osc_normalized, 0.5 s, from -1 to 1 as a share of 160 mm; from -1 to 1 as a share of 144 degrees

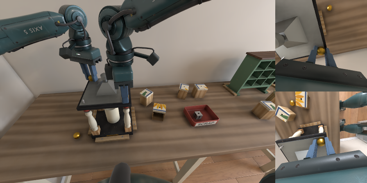R 393 -2 213, 0 0 -100, -100 -4 0, 25. L 530 133 212, 0 0 -100, 48 88 0, 25. Base. Head -7 39. Camera 114 -10 457, 77 -9 -63, -12 -99 0

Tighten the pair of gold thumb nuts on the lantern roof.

[0.000, -0.003, -0.002, 0.001, -0.001, 0.217, 0.27, -0.005, 0.000, 0.000, 0.000, 0.000, 0.216, 0.27, 0.000, 0.000, 0.000, 0.000, 0.000]
